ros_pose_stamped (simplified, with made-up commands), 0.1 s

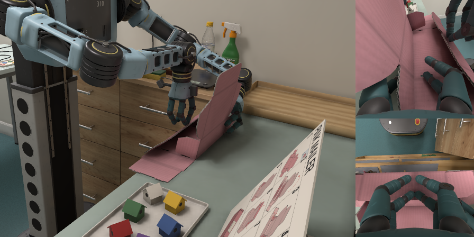R 401 94 848, 6 0 -100, 1 100 0, 7, tips 19 -14 130, 19 9 128, -19 7 127, -19 -8 127. L 511 166 834, 4 -87 -49, -99 3 -15, 38, tips 19 27 131, 19 -27 131, -19 -27 131, -19 26 131. Base. Camera 903 -867 1313, -44 81 -39, 87 49 5
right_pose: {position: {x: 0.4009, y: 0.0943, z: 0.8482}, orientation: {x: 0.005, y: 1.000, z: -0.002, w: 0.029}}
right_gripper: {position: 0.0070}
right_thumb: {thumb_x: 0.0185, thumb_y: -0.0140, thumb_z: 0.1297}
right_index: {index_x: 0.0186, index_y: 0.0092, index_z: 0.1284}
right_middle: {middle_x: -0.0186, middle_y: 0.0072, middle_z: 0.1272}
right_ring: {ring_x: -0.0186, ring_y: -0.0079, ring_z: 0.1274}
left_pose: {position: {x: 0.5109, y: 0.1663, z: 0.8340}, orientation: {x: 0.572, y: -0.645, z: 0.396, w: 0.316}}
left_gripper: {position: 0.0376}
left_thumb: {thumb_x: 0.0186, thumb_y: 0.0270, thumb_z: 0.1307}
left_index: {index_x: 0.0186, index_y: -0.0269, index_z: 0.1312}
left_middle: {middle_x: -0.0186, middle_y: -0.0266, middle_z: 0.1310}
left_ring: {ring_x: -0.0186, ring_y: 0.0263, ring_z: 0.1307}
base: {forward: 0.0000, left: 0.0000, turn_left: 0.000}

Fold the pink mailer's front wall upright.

right_pose: {position: {x: 0.4036, y: 0.0939, z: 0.8453}, orientation: {x: 0.008, y: 1.000, z: -0.002, w: 0.027}}
right_gripper: {position: 0.0000}
right_thumb: {thumb_x: 0.0185, thumb_y: 0.0050, thumb_z: 0.1197}
right_index: {index_x: 0.0186, index_y: -0.0168, index_z: 0.1124}
right_middle: {middle_x: -0.0186, middle_y: -0.0138, middle_z: 0.1132}
right_ring: {ring_x: -0.0186, ring_y: 0.0131, ring_z: 0.1134}
left_pose: {position: {x: 0.5102, y: 0.1670, z: 0.8249}, orientation: {x: 0.571, y: -0.648, z: 0.395, w: 0.312}}
left_gripper: {position: 0.0226}
left_thumb: {thumb_x: 0.0182, thumb_y: 0.0278, thumb_z: 0.1314}
left_index: {index_x: 0.0186, index_y: -0.0221, index_z: 0.1307}
left_middle: {middle_x: -0.0186, middle_y: -0.0265, middle_z: 0.1306}
left_ring: {ring_x: -0.0186, ring_y: 0.0373, ring_z: 0.1337}
base: {forward: -0.0001, left: 0.0002, turn_left: 0.000}
